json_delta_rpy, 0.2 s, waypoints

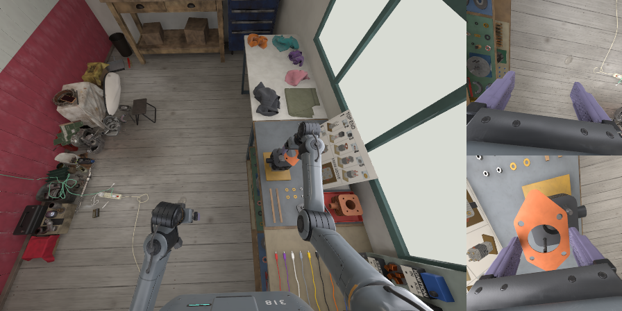R 563 -324 254, 0 -1 -100, 3 100 -1, 80. L 250 201 288, 0 0 -100, 0 100 0, 94. Base. Head -2 66. Camera 219 -1 1008, 40 -1 -92, -3 -100 0

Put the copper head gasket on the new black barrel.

{"right": {"position": {"x": 4.5, "y": 21.2, "z": -11.1}, "rotation": {"roll": 0.5, "pitch": 0.0, "yaw": 2.0}, "grip": 0.80}, "left": {"position": {"x": 0.2, "y": -0.3, "z": -0.7}}, "base": {"forward": -0.3, "left": -0.3, "turn_left": 0.0}}
